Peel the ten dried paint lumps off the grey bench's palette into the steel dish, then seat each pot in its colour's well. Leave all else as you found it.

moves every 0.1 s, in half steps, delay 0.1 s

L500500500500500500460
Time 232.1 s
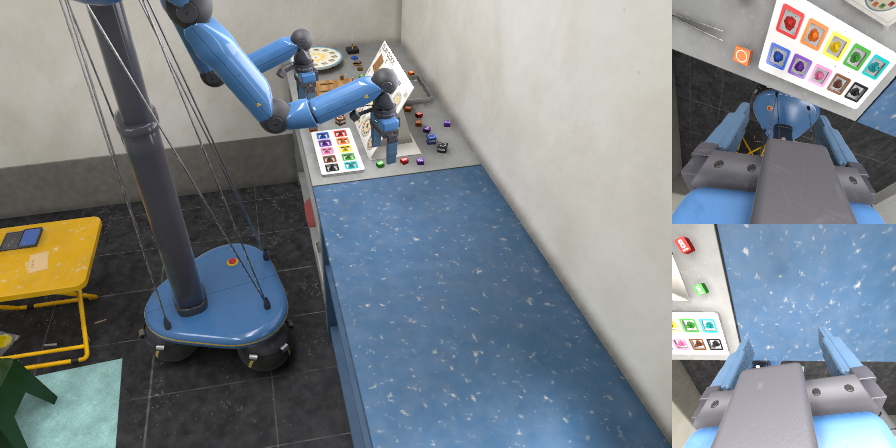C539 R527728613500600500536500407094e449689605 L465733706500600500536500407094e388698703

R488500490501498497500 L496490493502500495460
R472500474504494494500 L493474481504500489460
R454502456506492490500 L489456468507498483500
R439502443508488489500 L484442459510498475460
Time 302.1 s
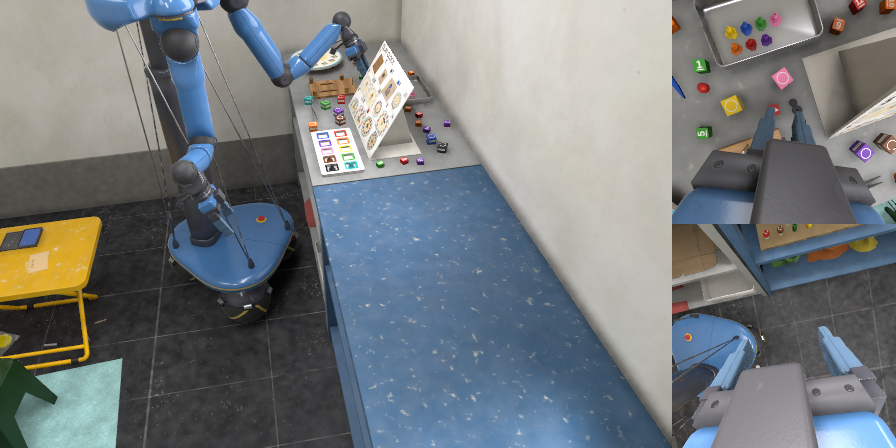C539 R404779598543590506514500401094e375749672 L520750803542590486468500405027e434742787

L432508424501490502500
L448510412501490502500
L462512403498490501500
L471510400498490501500
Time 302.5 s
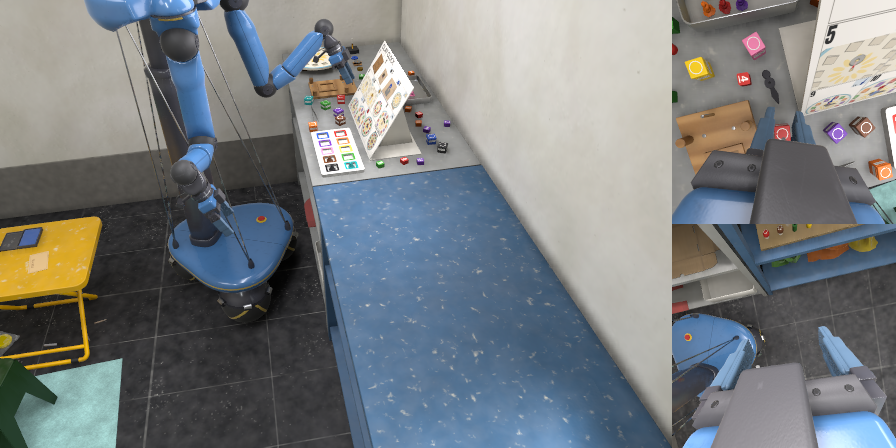C539 R404779598543590506514500401094e375749672 L505752788543590490476501403027e418747778

L478510400500490500500
L481510398500490500500
L483510397498490501500
L486510398498490501500
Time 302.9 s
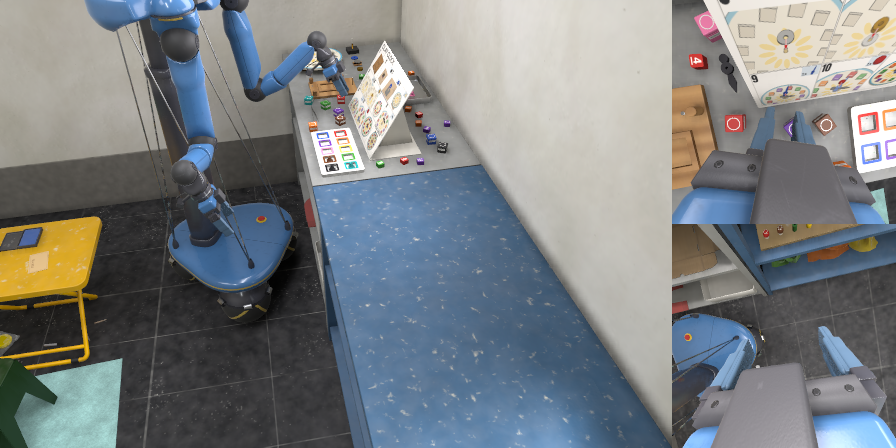C539 R404779598543590506514500401094e375749672 L499754765543590493484501401027e409748773

L486510398498490501500
L484510399499490498500
L484510399499490498500
L483510397498490501500
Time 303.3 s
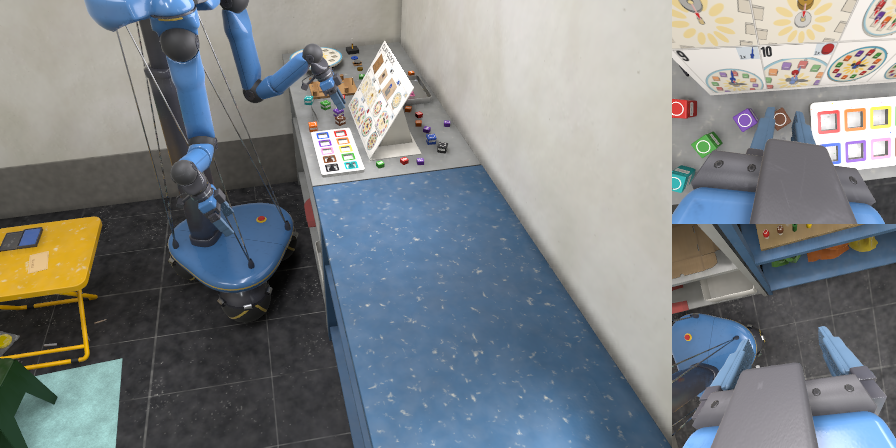C539 R404779598543590506514500401094e375749672 L496756742544590497492501400027e409748770

L483510397498490501500
L484508399498490501500
L484508399498490501500
L484510399500490500500
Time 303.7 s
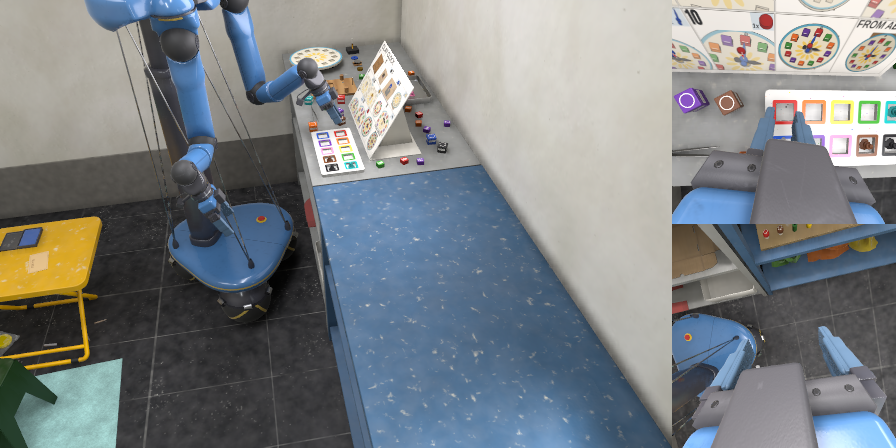C539 R404779598543590506514500401094e375749672 L492759719544590500501500400027e414747763

L484510399500490500500
L483508397498492501500
L484508399498492501500
L483510401498490501500
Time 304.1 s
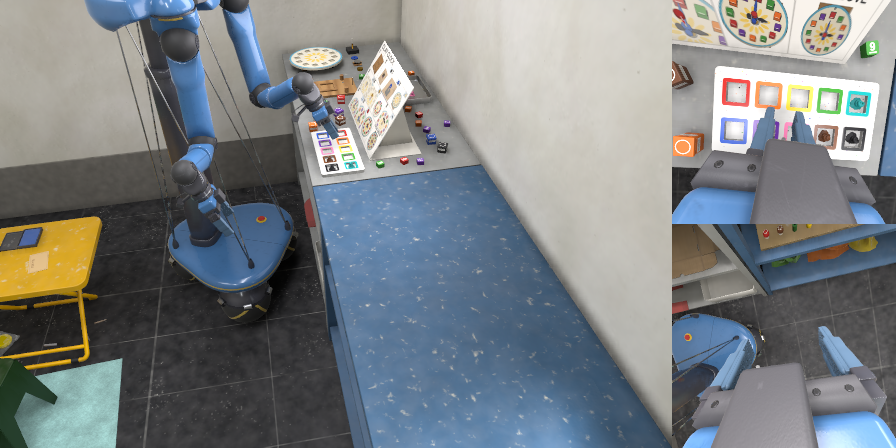C539 R404779598543590506514500401094e375749672 L489761696544590504508500400027e419744750

L485514418498492501500
L489518441500494500500
L495512467
hold
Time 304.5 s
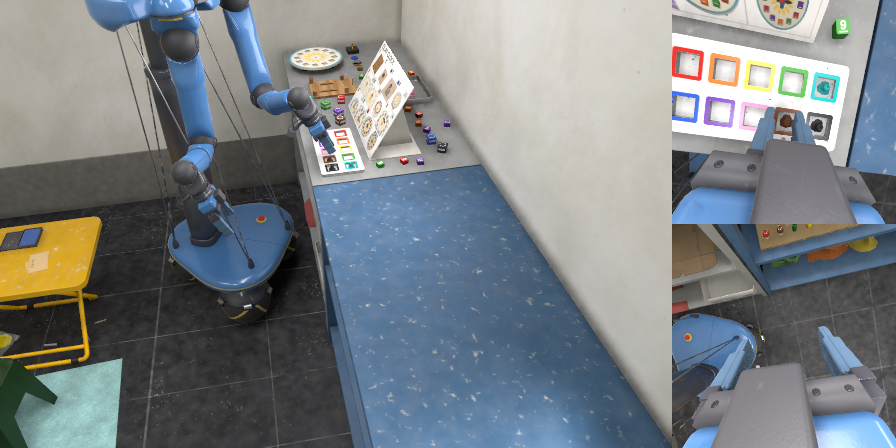C539 R404779598543590506514500401094e375749672 L486764678543590507515501401027e422739738

hold
hold
hold
L501514502
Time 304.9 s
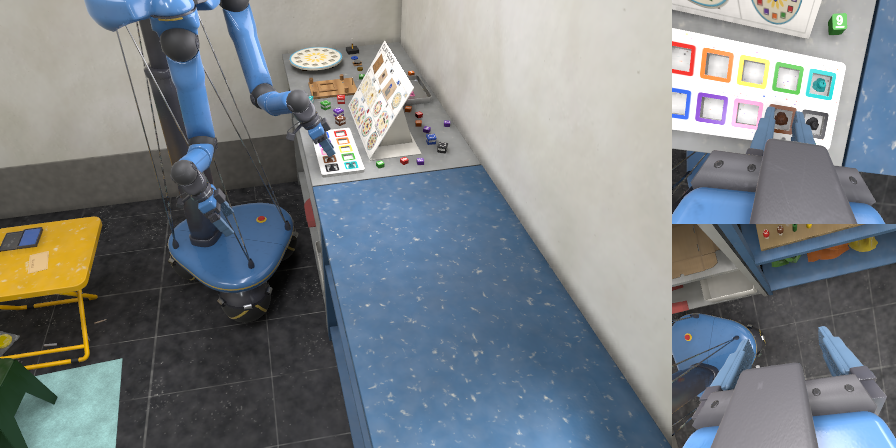C539 R404779598543590506514500401094e375749672 L485765677543590507515500401027e422738738

L501526502
L501522502
L500514500499498498473
L500508500
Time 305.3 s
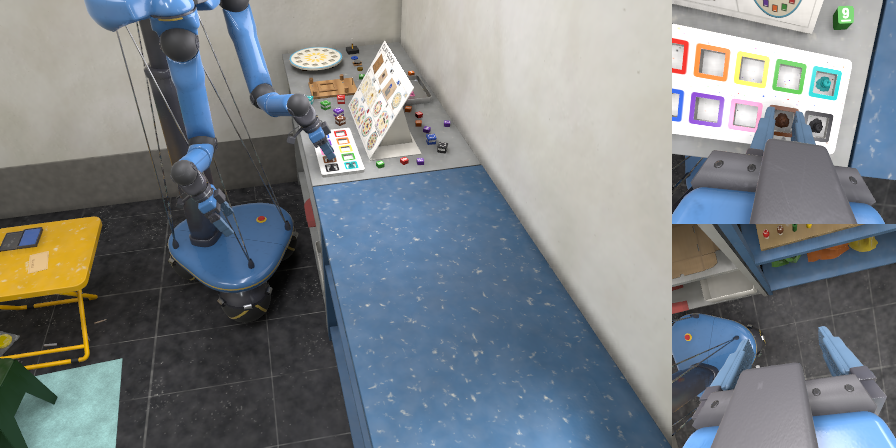C539 R404779598543590506514500401094e375749672 L486769677543590507515500401027e422739739

L500502500500500500500
L500500500
hold
hold
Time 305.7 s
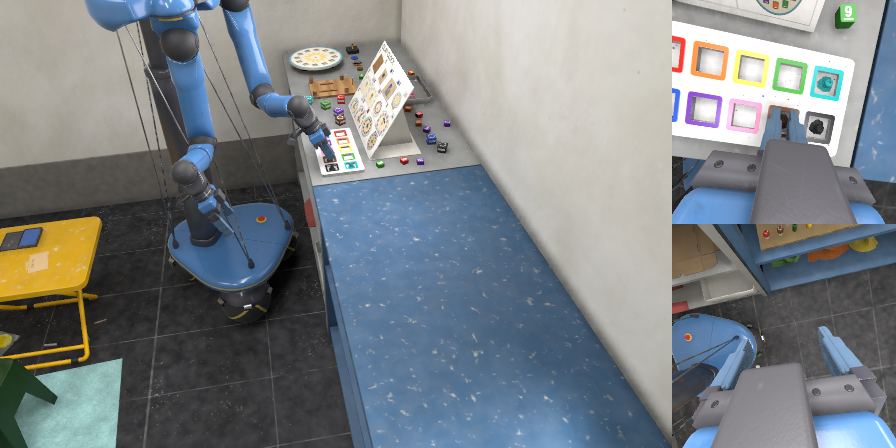C539 R404779598543590506514500401094e375749672 L486770677543590507516500401011e422739739

hold
hold
L498482501
L501464506
L505454533
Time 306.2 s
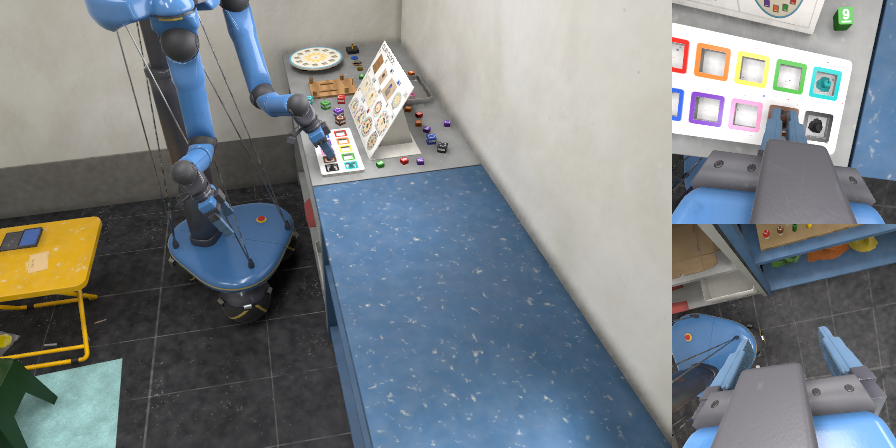C539 R404779598543590506514500401094e375749672 L485767677543590507516500401011e422739739

L510452566
L515464590
L516478601
L515484604
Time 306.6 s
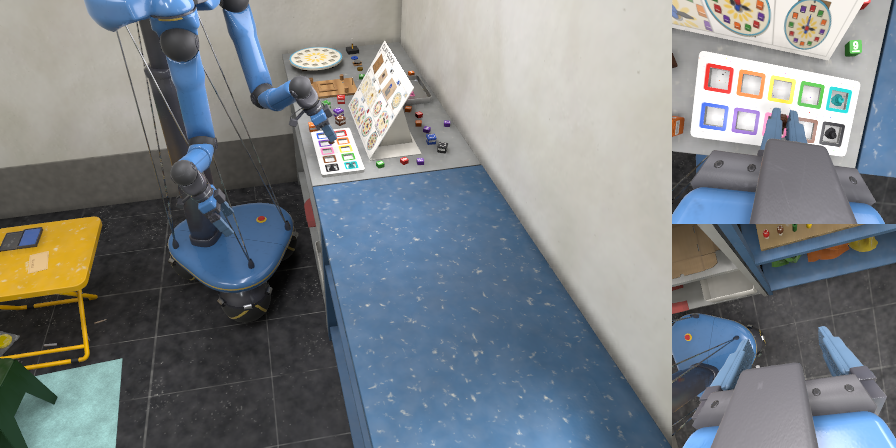C539 R404779598543590506514500401094e375749672 L488758693543590506515499401011e421742745

L517484603
L518484605
L518482605
L517482603
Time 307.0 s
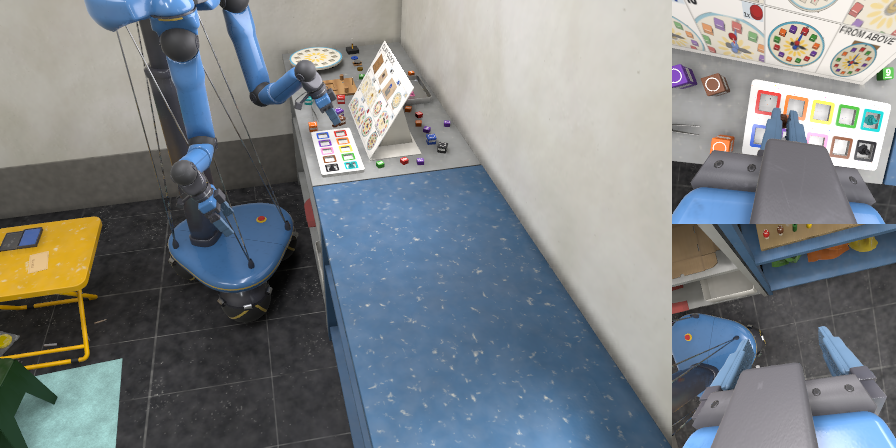C539 R404779598543590506514500401094e375749672 L492755716543590506515500401011e418745757

L515482604
L516484606
L518484605
L517482603
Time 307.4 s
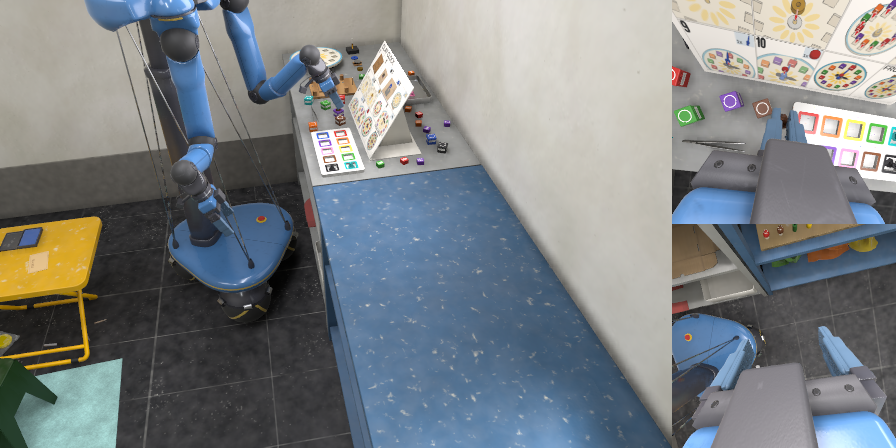C539 R404779598543590506514500401094e375749672 L495751739543590506515499401011e415747765

L517482603501500497500
L517482603500500496500
L517482603
L521484603501498497500
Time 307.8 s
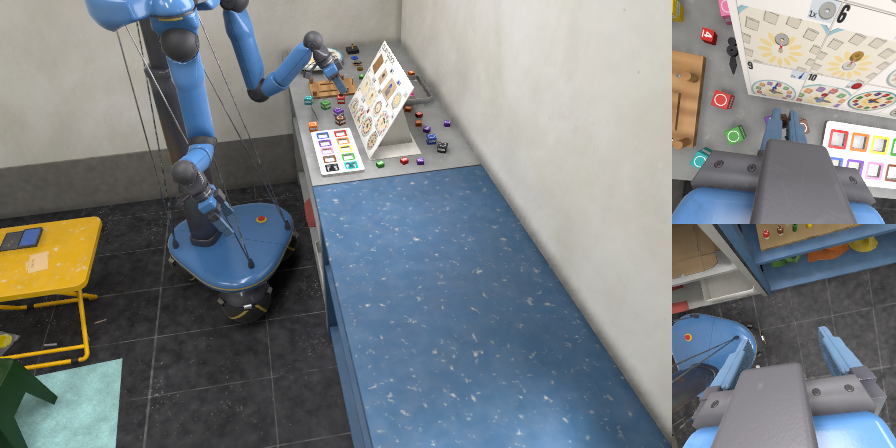C539 R404779598543590506514500401094e375749672 L499747762545589506515499401011e414748771

L529486601
L538490597
L547496593503500501500
L561502584502500504500
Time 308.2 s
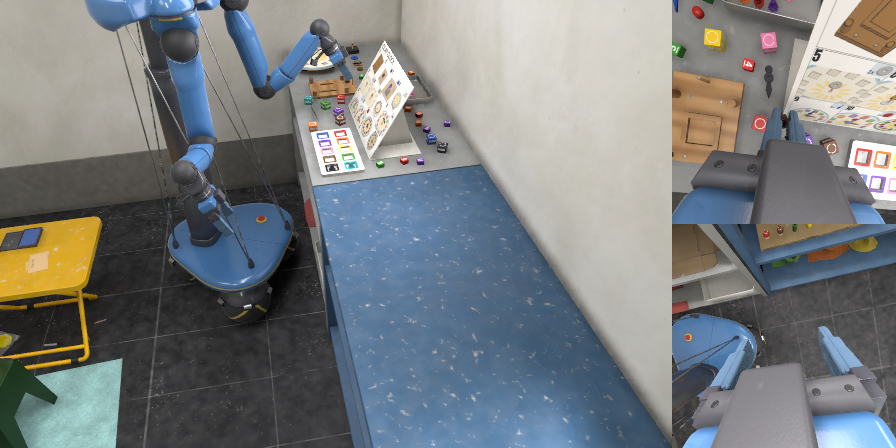C539 R404779598543590506514500401094e375749672 L506744785546589506516499401011e419747775

L574508573502500504500
L585514561502500504500
L593518548
L595520536
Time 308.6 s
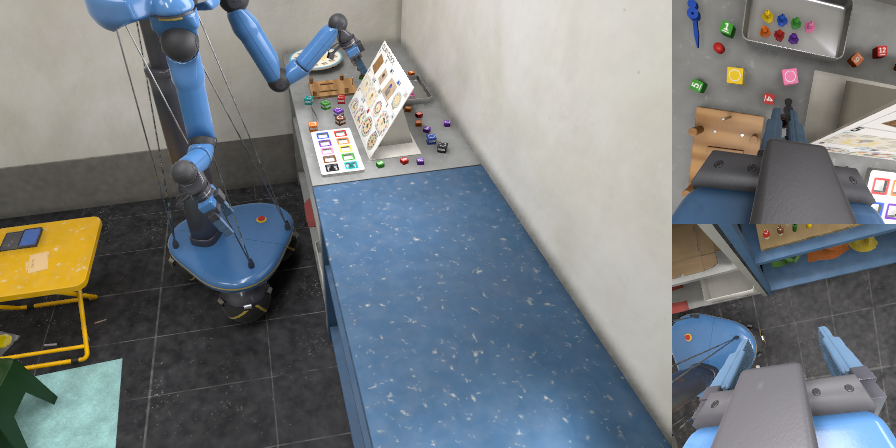C539 R404779598543590506514500401094e375749672 L522747801543590507515500401011e433743781

L598524528
L601526524
L602526522
L602526522
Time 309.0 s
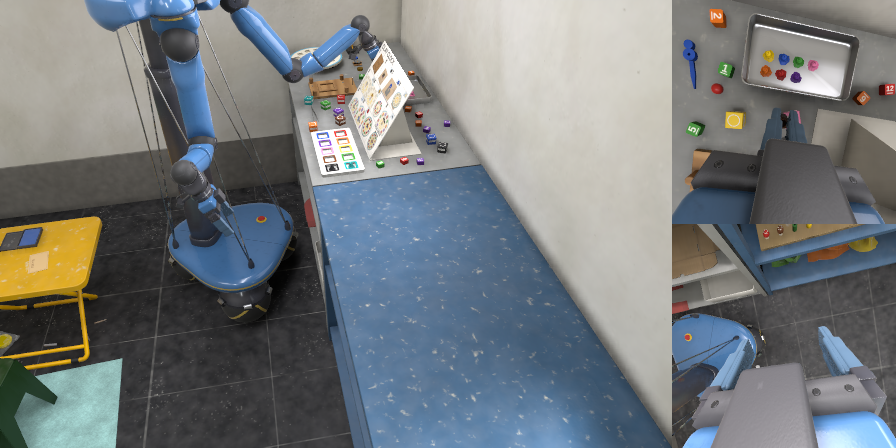C539 R404779598543590506514500401094e375749672 L544752808543590507515500401011e448735785

L602524522
L598524519
L593524517
L579532515
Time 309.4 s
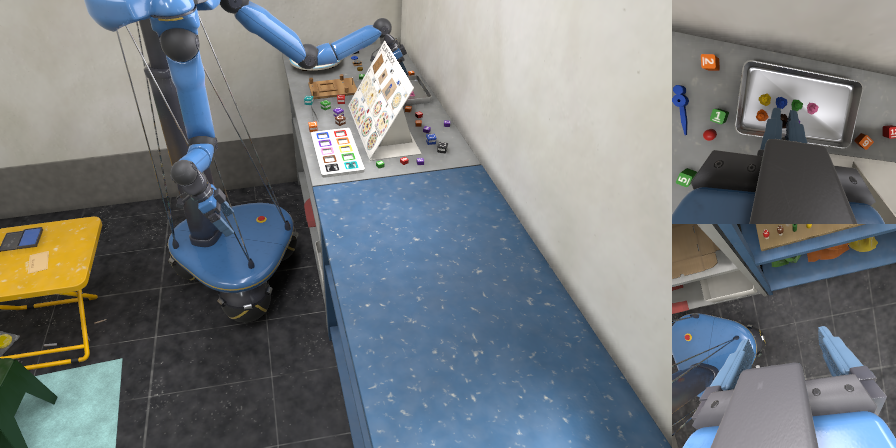C539 R404779598543590506514500401094e375749672 L566758813543590507515500401011e463723789

L562540512
L546544507
L522542500
L505534496
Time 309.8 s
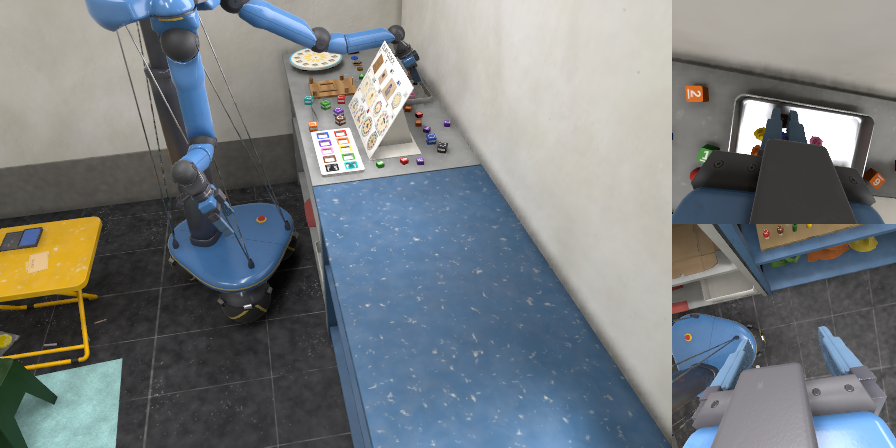C539 R404779598543590506514500401094e375749672 L578767817543590507516500401011e475708793

L499516494
L500504496
hold
hold
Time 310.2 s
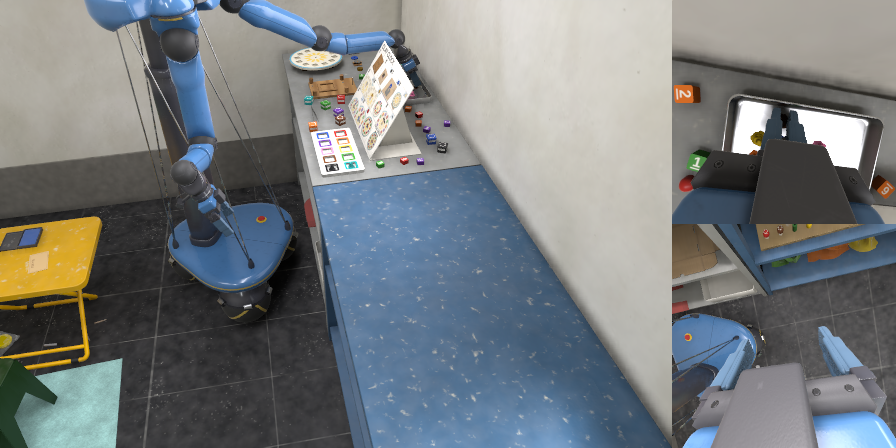C539 R404779598543590506514500401094e375749672 L578770816543590507516500401011e476706793

hold
L499502498500500500512
hold
hold
hold
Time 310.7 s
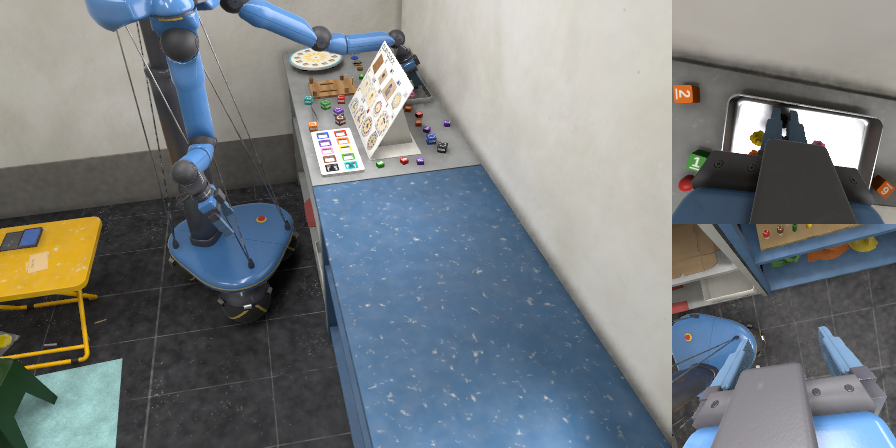C539 R404779598543590506514500401094e375749672 L578770816543590507516500401012e476706792

hold
hold
L500496500
L498480501
L493460499500500500504
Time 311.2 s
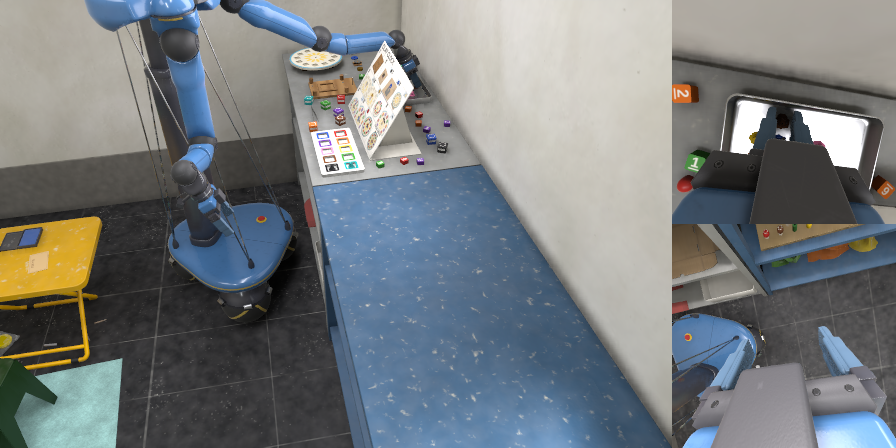C539 R404779598543590506514500401094e375749672 L578771816543590507515500401023e476707792

L471458496
L445470491
L429480488
L415482486
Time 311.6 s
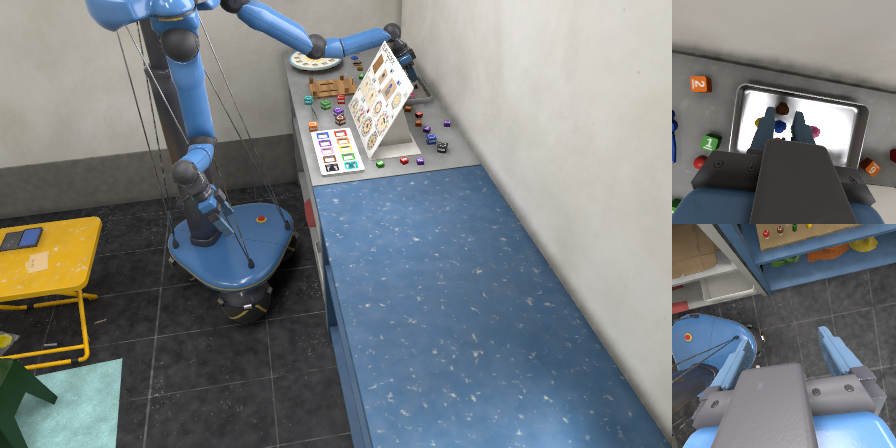C539 R404779598543590506514500401094e375749672 L572763815543590507515500401027e469716791

L402484486
L396484484
L396484482
L397484481
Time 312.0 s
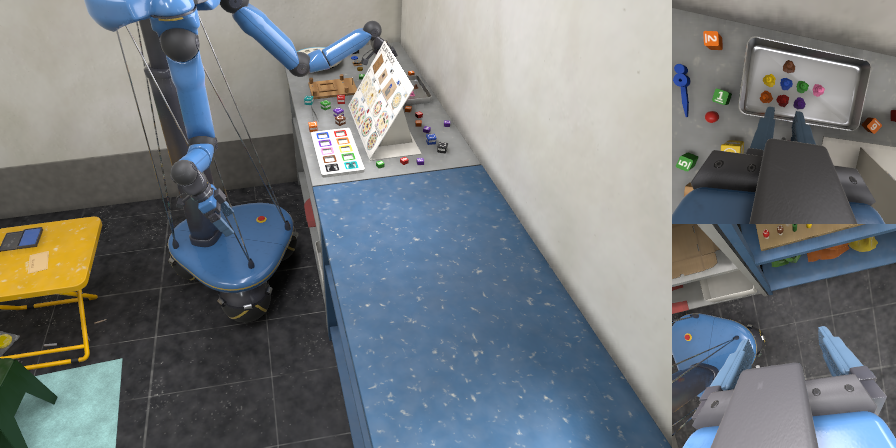C539 R404779598543590506514500401094e375749672 L551758811544590507515500401027e453732787

L397486481
L398486478
L400486473
L405488460
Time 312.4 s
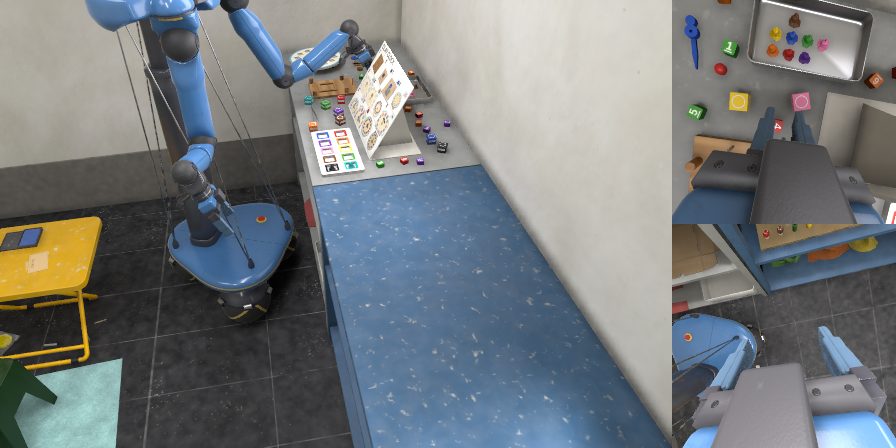C539 R404779598543590506514500401094e375749672 L529755807544590507515500401027e436741784

L413492445
L425496428
L441498415
L460502404
